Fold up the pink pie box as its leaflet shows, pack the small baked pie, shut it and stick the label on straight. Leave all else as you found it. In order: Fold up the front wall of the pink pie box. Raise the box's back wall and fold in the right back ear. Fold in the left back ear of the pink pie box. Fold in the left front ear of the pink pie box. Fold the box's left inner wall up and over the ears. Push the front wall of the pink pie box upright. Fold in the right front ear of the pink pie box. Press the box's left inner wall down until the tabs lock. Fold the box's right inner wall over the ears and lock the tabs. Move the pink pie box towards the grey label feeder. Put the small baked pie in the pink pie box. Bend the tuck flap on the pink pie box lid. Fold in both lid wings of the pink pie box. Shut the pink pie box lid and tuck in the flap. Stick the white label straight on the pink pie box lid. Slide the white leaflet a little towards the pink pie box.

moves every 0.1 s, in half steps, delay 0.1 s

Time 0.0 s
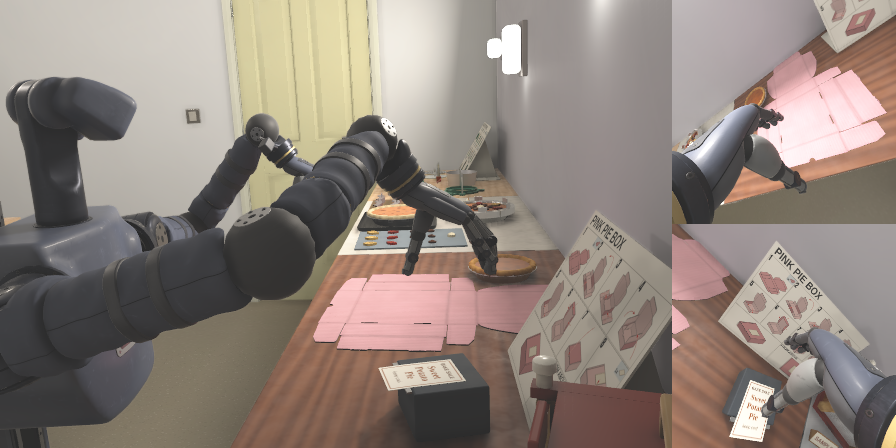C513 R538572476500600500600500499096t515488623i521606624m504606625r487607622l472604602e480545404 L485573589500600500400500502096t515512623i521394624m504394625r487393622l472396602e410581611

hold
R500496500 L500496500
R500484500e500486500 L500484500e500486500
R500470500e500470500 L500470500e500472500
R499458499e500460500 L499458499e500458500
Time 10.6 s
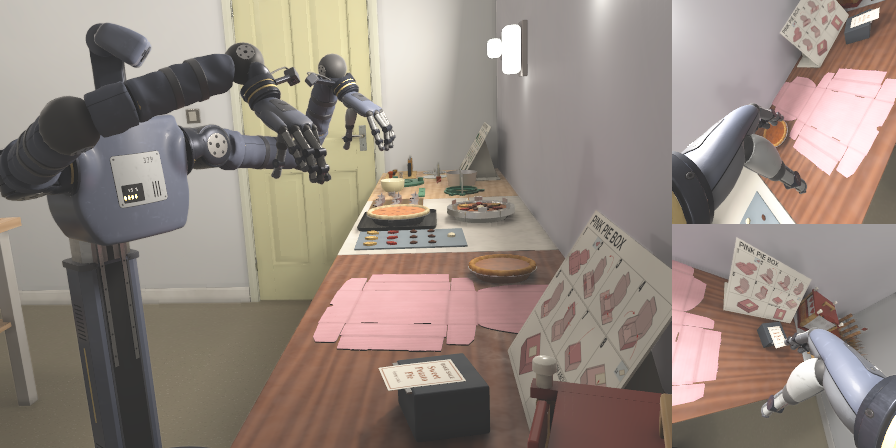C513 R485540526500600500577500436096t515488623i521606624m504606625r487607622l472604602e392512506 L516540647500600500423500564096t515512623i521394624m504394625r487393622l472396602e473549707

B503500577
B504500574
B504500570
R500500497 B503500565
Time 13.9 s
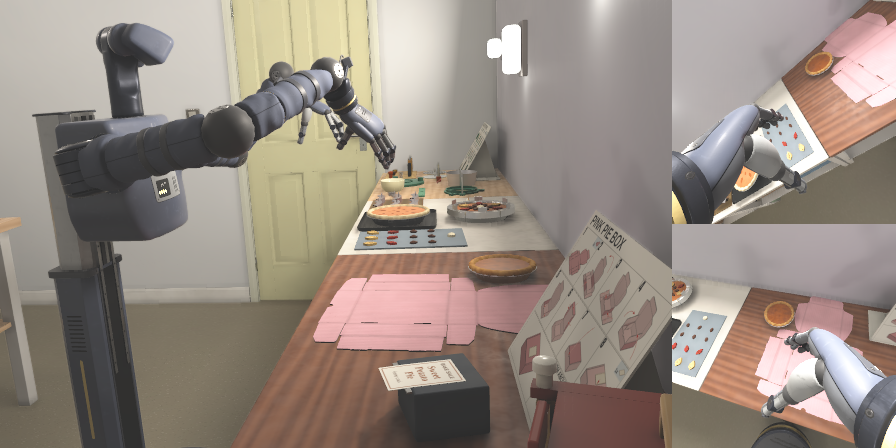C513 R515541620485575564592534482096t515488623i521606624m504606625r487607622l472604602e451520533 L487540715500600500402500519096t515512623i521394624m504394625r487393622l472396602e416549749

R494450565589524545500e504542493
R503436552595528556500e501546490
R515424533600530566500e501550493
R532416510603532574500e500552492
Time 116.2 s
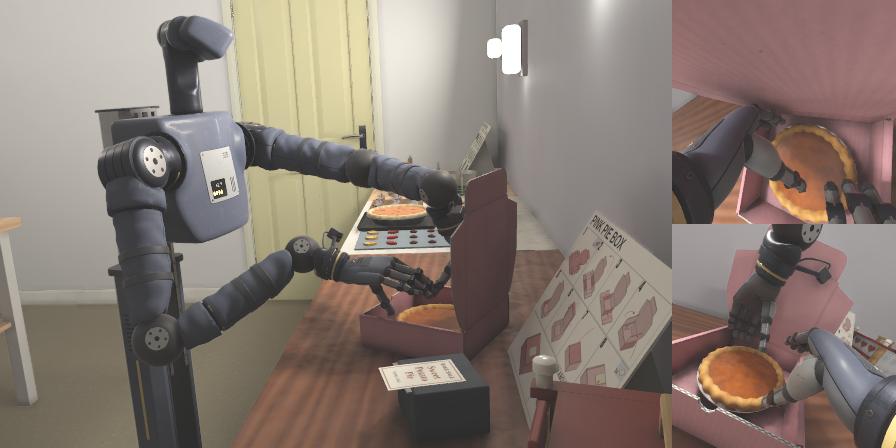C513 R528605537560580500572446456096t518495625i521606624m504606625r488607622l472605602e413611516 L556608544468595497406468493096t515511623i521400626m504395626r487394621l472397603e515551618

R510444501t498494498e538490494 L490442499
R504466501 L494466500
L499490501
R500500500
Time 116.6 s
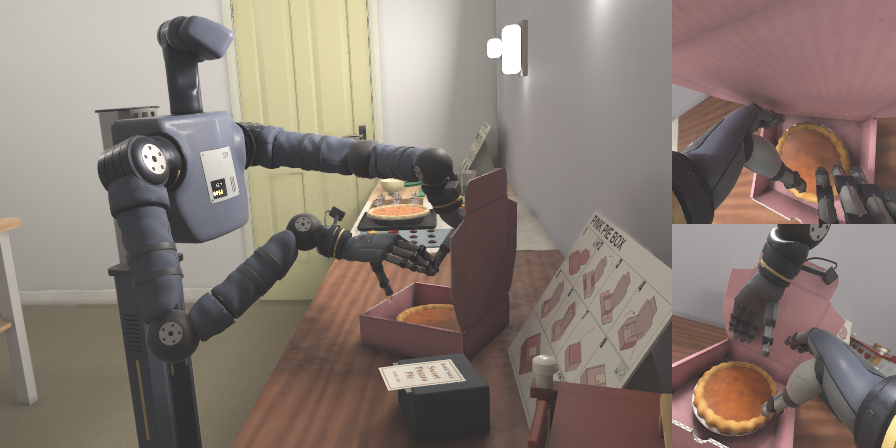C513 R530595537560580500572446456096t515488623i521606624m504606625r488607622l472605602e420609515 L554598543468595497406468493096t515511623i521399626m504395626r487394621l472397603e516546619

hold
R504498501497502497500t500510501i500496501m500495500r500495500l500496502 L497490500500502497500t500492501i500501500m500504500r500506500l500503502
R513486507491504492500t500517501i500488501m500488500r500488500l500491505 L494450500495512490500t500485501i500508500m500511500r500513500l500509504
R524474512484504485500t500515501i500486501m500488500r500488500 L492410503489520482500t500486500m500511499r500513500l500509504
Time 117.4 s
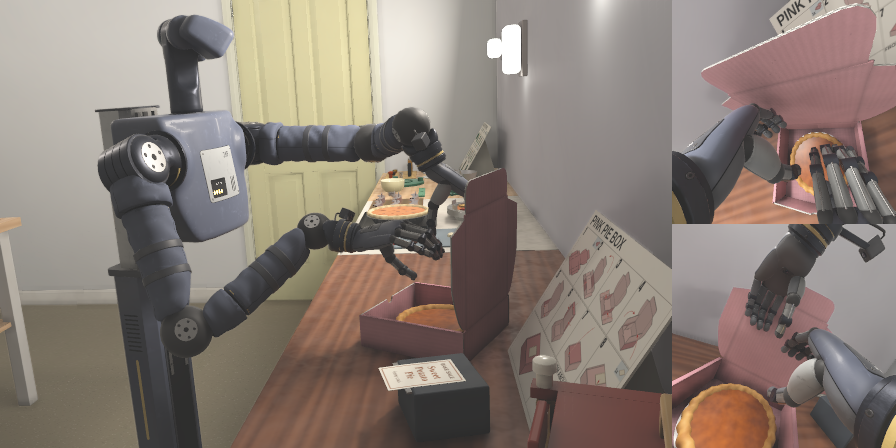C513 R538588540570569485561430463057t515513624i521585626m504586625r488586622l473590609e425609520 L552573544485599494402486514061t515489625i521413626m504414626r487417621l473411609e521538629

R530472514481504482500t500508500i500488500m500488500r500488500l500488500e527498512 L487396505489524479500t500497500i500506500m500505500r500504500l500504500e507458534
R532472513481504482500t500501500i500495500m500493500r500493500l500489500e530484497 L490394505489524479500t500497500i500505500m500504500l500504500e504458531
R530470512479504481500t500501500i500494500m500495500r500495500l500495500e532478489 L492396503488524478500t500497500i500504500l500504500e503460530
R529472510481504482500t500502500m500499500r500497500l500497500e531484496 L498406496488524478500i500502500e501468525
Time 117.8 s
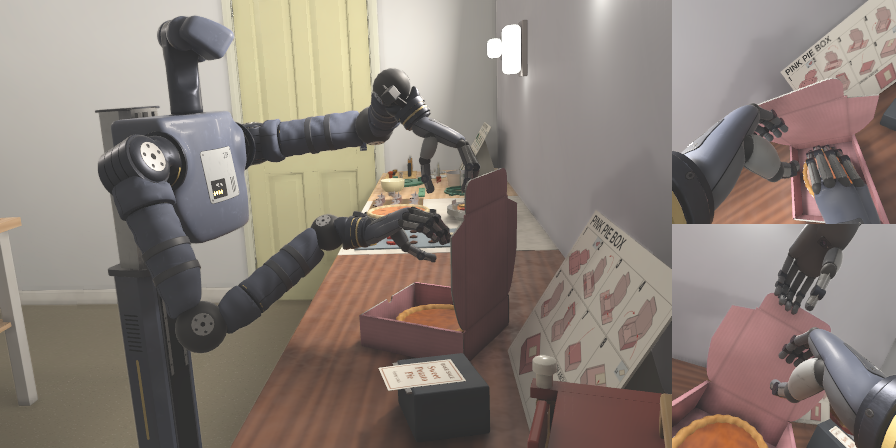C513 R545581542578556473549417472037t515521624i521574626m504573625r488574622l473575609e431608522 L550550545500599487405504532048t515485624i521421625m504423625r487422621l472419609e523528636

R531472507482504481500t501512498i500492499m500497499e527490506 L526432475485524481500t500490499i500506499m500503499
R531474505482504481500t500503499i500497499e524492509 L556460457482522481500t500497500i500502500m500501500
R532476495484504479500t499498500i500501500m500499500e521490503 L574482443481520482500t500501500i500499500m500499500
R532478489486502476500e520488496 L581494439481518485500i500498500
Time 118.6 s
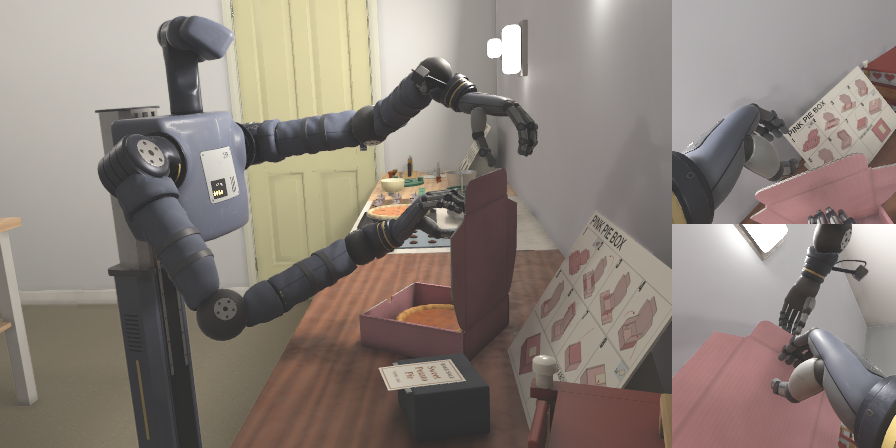C513 R559570539589522461520402491032t515524624i521570625m504571625r488571622l473574609e442602521 L575539525515592464421533551044t515483624i521424625m504423625r487423621l472421609e520527628

L503546500
L500516503
R499500499
hold
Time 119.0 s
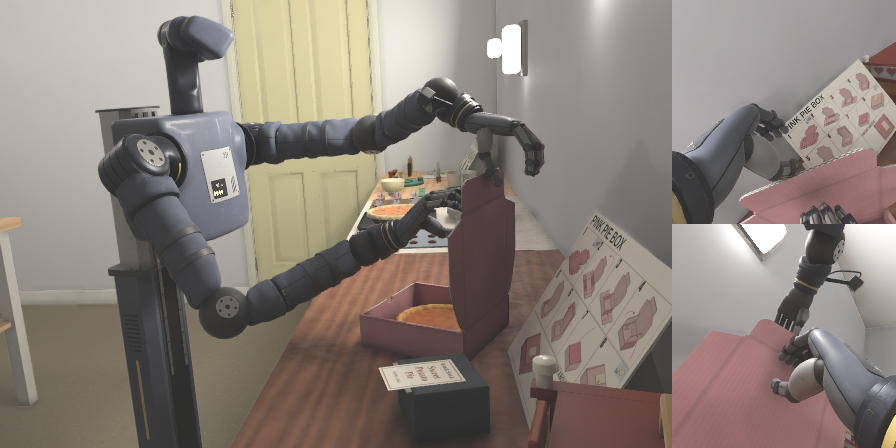C513 R560569539589521461519402492032t515524624i521570625m504571625r488571622l473574609e443601521 L576547525516592464421534551044t515483624i521424625m504423625r487423621l472421609e520533627

hold
R503500500 L499500501
R510500493 L488500508
R516500485 L476500514501500501500e507498525
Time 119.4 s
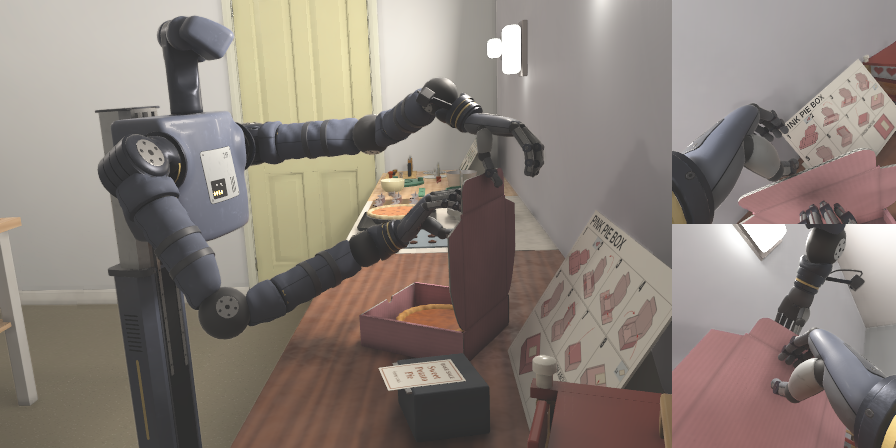C513 R560569538589521461519402491032t515524624i521570625m504571625r488571622l473574609e443601521 L576547525516592464421534551044t515483624i521424625m504423625r487423621l472421609e520533627

R512508490 L467504521506502508500e508494524
R504518496502500504500 L461508524510504515500e505494521
R503528497503500506500 L464518524513504518500
R503532497503500506500r499501500 L468528520515506519500t500505500
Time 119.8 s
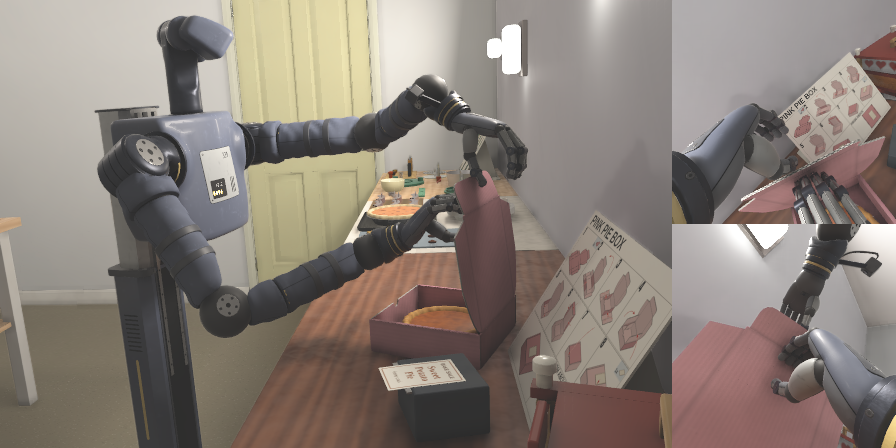C513 R562572537589522461520403491031t515524624i521570625m504570625r488571622l473574609e444600520 L568548530509594468420525554040t515479624i521424625m504423625r487423621l472421609e522532632

R503534497503500506500m500501501r499500500 L479540514518506522500t499506500
R503534497503500506500i500501500 L486548509518506525500t499508501
R504532496503500506500 L492552503518506525500t499510501
R500530500503500508500m500503501 L496550499518506522500t499512501
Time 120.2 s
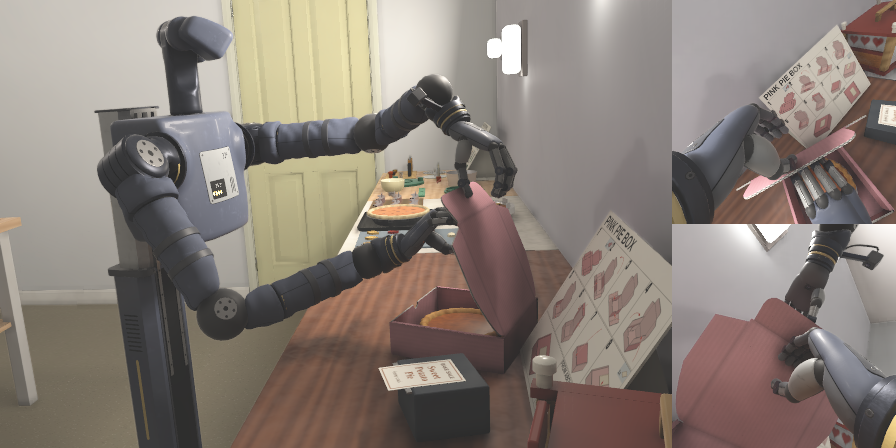C513 R561578537588526461523403489031t515524624i521570625m504568625r487571622l473574609e442602521 L563556533491598480420505559038t515477623i521424625m504423625r487423621l472421609e521532631

R471524519506500517500m499504502 L498540496515504516500t499513501
R441516540512500525500m499505502e459526514 L501534496509504511500t499512501
R424498552514500529500e461524518 L503524497503502506500
R424486552512500528500m500500499e471520522 L504514498501500501500
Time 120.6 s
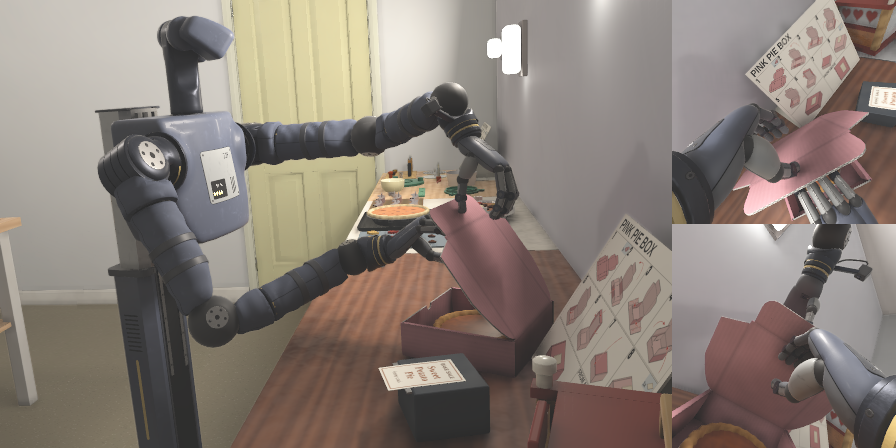C513 R553583542584540463536408483033t515524624i521571625m503572626r487571622l473573609e437606523 L563564532480597490422490562050t515488625i521424625m504423625r487423621l472421609e519533623

R453488533508500518500m501498499 L503508500t499500500
Lt499498500
Lt499497500
R503500500 Lt500497500
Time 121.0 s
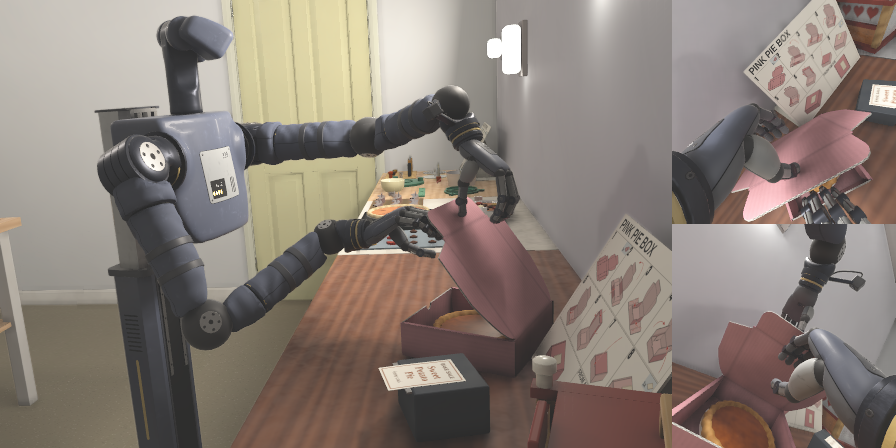C513 R544582548579550465546414479032t515523624i521571625m504570625r487571622l473573609e433609527 L563565532480597490422490561049t514488625i521424625m504423625r487423621l472421609e519534622

R497498497501500501500r500499500l500498500 L499496501499500499500t500496500i500503500m500504500r500504500l500503500
R484492477513502507500t501504500i500498500m500498500e494496483 L496474504493498490500t501495500i500504500m500505500r500505500l500504500
R467486453524504512500t500499500i500501500m500499500e489494468 L496452504487496482500t501495500i500504500m500505500l500504500
R460484443529504516500t500504500i500498500m500498500e486494468 L499440504484494479500t500495500i500504500m500504500r500504500l500504500
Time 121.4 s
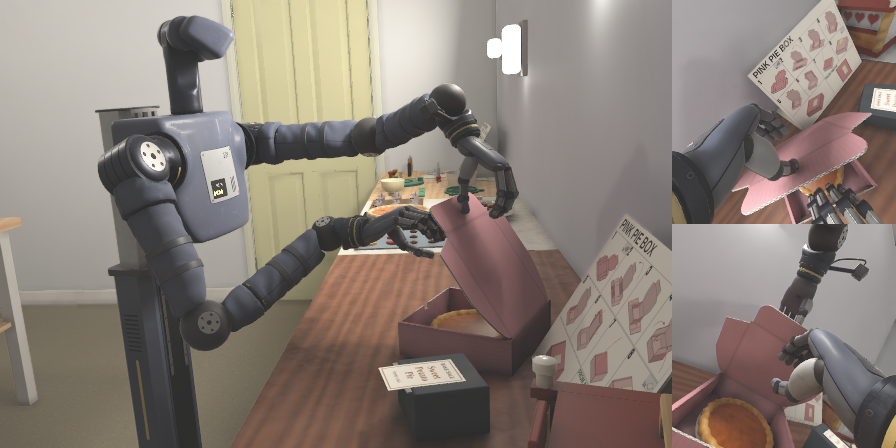C513 R542581545577555468549417473029t515525624i521570625m504569625r487570622l473572609e432608525 L563562533484598486421496561039t515482625i521427625m504428625r487427621l472424609e520534625

R460486443530504517500t500499500i500499500m499500500e486496476 L506444505482494481500t500496500l500503500
R460486443530506517500i500499500m500501500e489496479 L522462526484494491500i500501500m500501500
R463486443530506517500m500501500e492494476 L540484551486494503500t501491498i500504499m500503499
R464486445529504519500 L550500563488494510500t501484496i500508499m500505499
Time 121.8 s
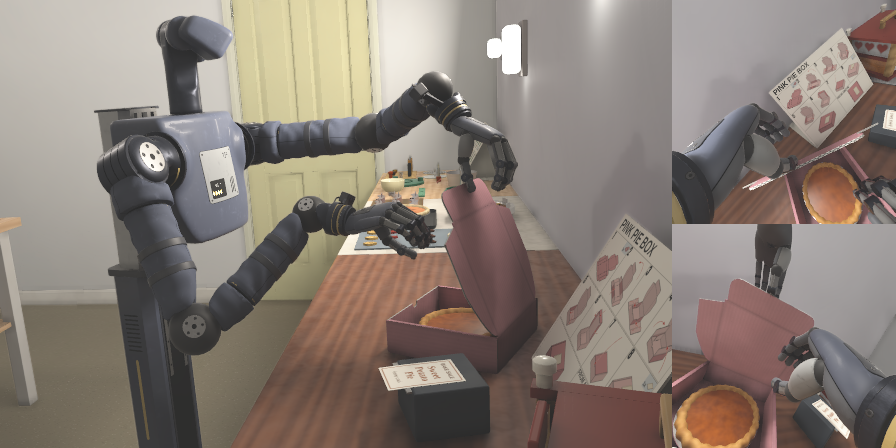C513 R533579533568571480557432453029t515525624i521569625m504569625r487570622l473572609e429607519 L567552536495596474418511557031t515477624i521430625m504431625r488430621l472428609e522532634

R464484445528504517500 L549508565489496515500
R468484440529504516500 L546510565491496516500t499507502i500497501m500498501
R478486436532504516500 L545510566491496516500t499512503e506510541
R495486432533502514500 L548512566491496516500
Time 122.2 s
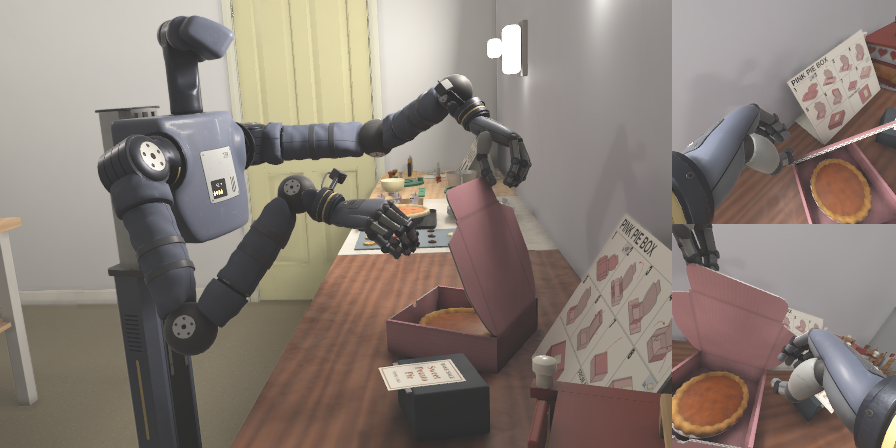C513 R525576520558581496563452439030t515524624i521569625m504569625r487570622l473572609e428605514 L577553550486593466415507553021t516469623i521434625m504433625r488430621l472428609e524536644

R512484432532498513500 L548514566491496516500
R523484428533496512500 L542526564488494513500
R528482425532496510500 L536538558486492512500
R530482427532496510500 L529554551485490508500
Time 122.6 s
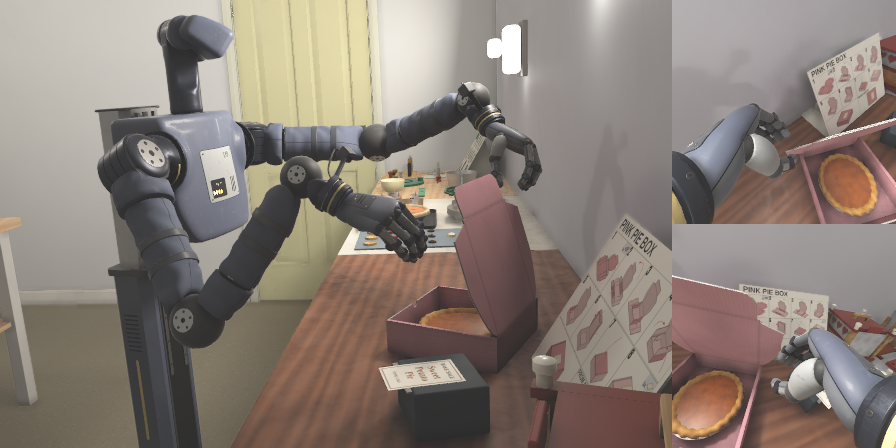C513 R528573506550585518567475430030t515524624i521569625m504569625r487570622l473572609e433600508 L587557564478588457413502549029t515476624i521431625m504431625r488430621l472428609e525540652

R532486434533496509500 L520560540483490506500
R540500460529496507500 L503560511487492505500
R545512490519498506500 L488554483492494503500
R531512502509500503500 L488532481e497516503
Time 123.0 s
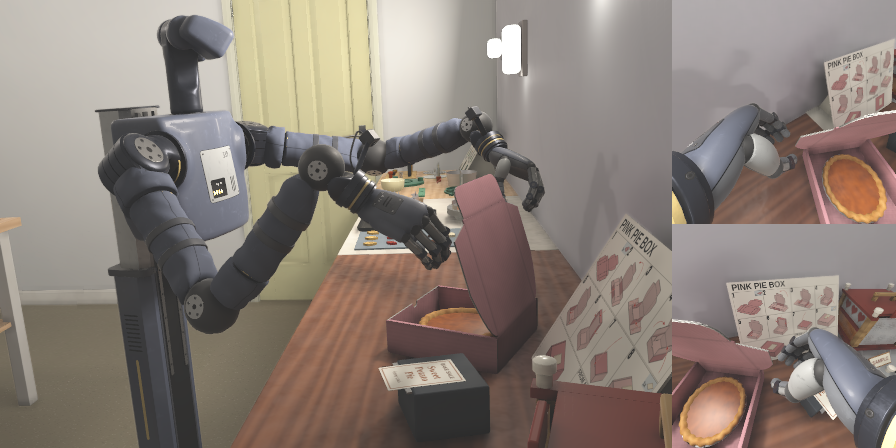C513 R536571495543582538571496430030t515524624i521569625m504569625r487570622l473572609e441592504 L589570569477582447410503543029t515476624i521431625m504431625r487430621l472428609e523550660

hold
L497498500
hold
R499500501500500500500
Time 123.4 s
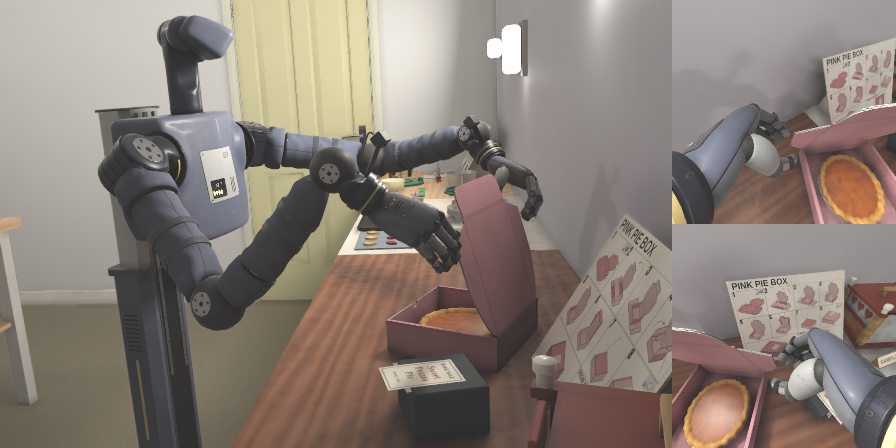C513 R538572496543581540571498429030t515524624i521569625m504569625r487570622l473572609e444591505 L588572567477581446409503542029t515476624i521431625m504431625r487430621l472428609e523552660

hold
R484508515494498503500m500499500r500496500l499496500 L496476502503500491500t500497500i500501500m500501500r500504500l500504500
R452520540486496506500t501509498i500496499m500497499 L486432506508500477500t501489498i500505499m500503499
R443530564481494509500t500502500i500497500m500496500 L476404508510502468500t500497500i500501500m500501500
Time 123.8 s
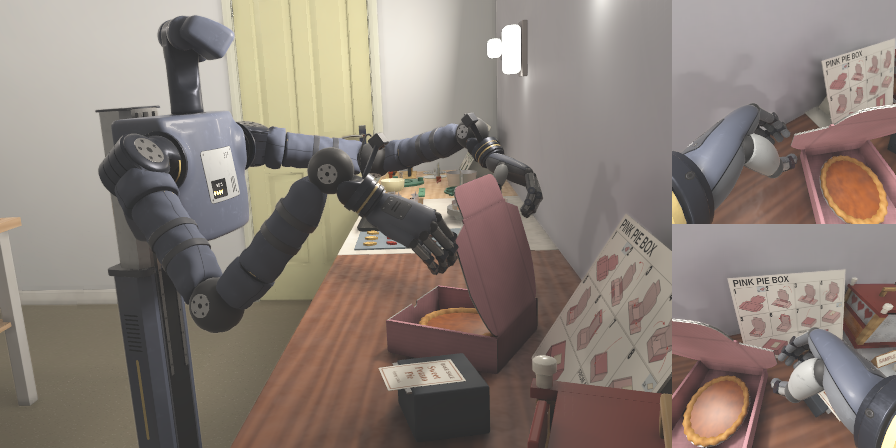C513 R536574498541583538571497430029t515525624i521569625m504569625r487568622l472569609e443592505 L588569567481583447410506542027t515474624i521432625m504432625r487432621l472430609e523552661

R459540579478494512500t500506499i500497499m500498499l500499500 L469404504513502466500t501490497i500506499m500504499
R481548588476492514500t501515496i500492498m500495499 L468422490513502466500t499503501i500501500m500501500
R495552591476492514500t500501500i500499500m500499500 L464444474512502467500t500496500i500502500m500501500
R502552592478492512500t501506499i500496500m500497500 L457462461512502467500t499505502i500498501m500499501e503476494
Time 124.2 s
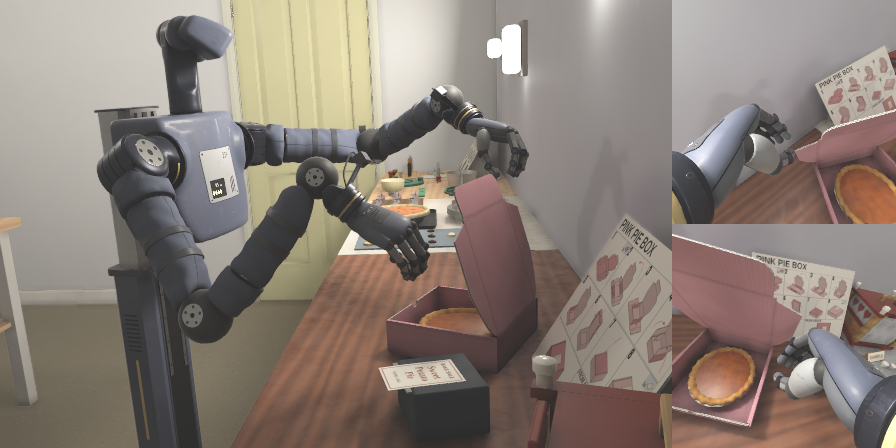C513 R527583515532592525575491435011t516537621i521562624m504564624r487566622l472568609e437598509 L582550567503589455414526545017t515468623i521436625m505435625r488434621l472432609e523543666

R502552592478492512500t499491503i500504502m500502501 L453468454513500466500m499500501e504474484
R498552591478492512500i500503501 L448476447512500467500
R499554589478492512500e511506526 L444484434510502468500
R500566574481494509500e501504514 L454504430508502477500
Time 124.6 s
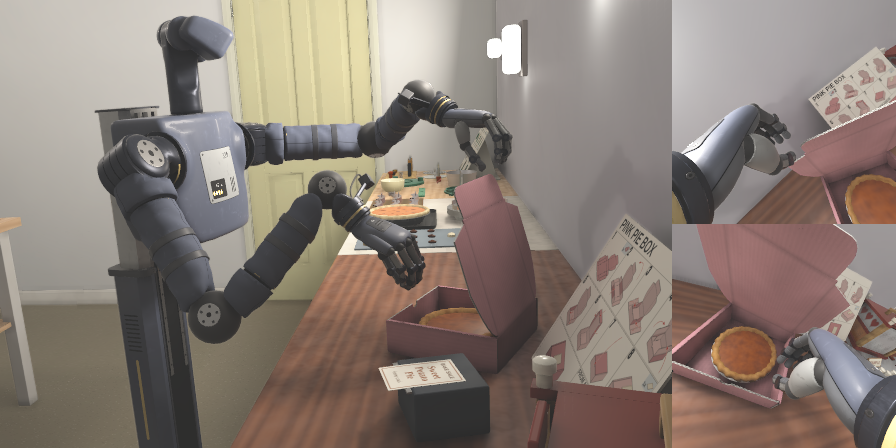C513 R527595535522597510580488441020t515530624i521565625m504565625r487566622l472568609e439601516 L572544557526589463423542548021t515471625i521435626m504434626r488434621l472432609e524539662

R502584545489496506500e481514509 L472534430
R499574521494498503500e475518507 L488544448501500499500
R499536507 L495524476
L500504497
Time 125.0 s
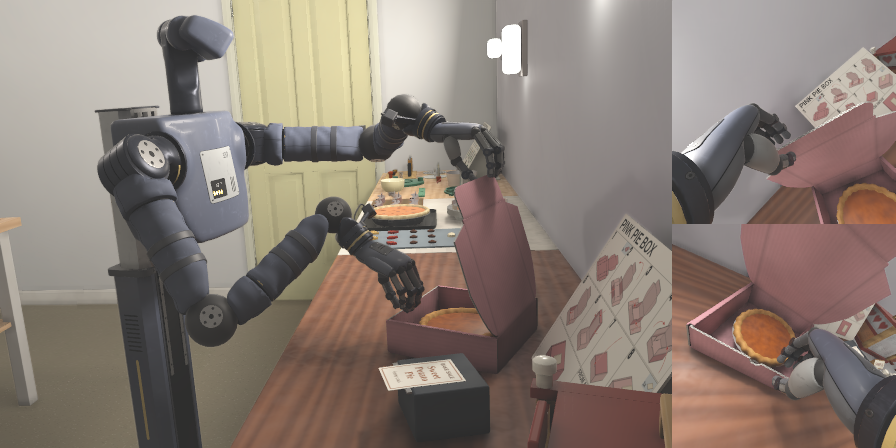C513 R527610543518598502582486444022t515529624i521565625m504565625r487566622l472568609e437604519 L567550544533588466427546550022t515471625i521435626m504435626r488434621l472432609e525540651

hold
hold
hold
R501500499
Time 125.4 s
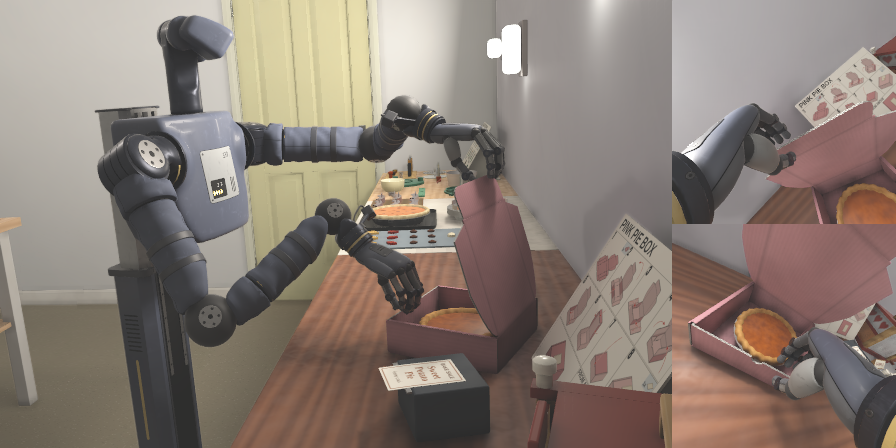C513 R527610543518598502582486444022t515529624i521565625m504565625r487566622l472568609e436604519 L567550544533588466427547550022t515471625i521435626m504435626r488434621l472432609e525541651

L500500500
R500498500 L500500500
hold
hold
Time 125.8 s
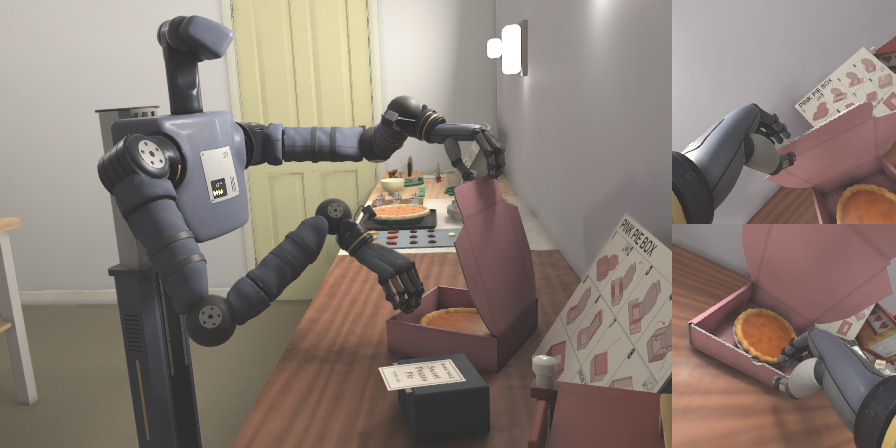C513 R527610543518598502582486444022t515529624i521565625m504565625r487566622l472568609e437604519 L567550544532588466427547550022t515471625i521435626m504435626r488434621l472432609e525541651

hold
R499510499506498497500t500506500i500495500m500495500r500495500l500495500 L504510498t500494500i500505500m500506500r500504500l500505500
R500520497508498494500 L508520500497500500500
R498524496508500494500t500505500i500495500m500495500r500495500l500495500 L510524498497502500500t500494500i500506500m500506500r500504500l500506500
R498522496508500494500t500505500i500495500m500495500r500495500l500495500 L511520500497502497500t500494500i500506500m500506500r500504500l500506500
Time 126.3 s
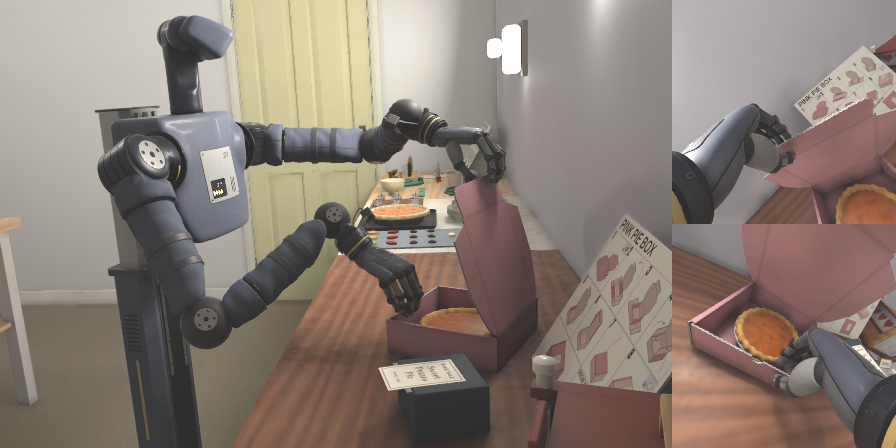C513 R527612543520598505582486445014t515533625i521562625m504562625r487562622l472564609e434605518 L568552544532588465427547550013t515467625i521438626m504439626r488437621l472435609e524542651

Rt500505500i500495500m500495500r500495500l500495500 L507514501494500492500t500495500i500506500m500506500r500504500l500506500
Rt500505500i500494500m500495500r500495500l500495500 L501506501491500489500t500494499i500506499m501507499r500504500l501506500
R499500501t500500499i500494500m500495500r500494500l500495500 L496502502488500486500i500505499m501503499r500505500l501506500
Rt500499500i500495500m500495500r501495500l500495500 L496502502488500483500t501489496i500505498m500503498r500510500l500506500
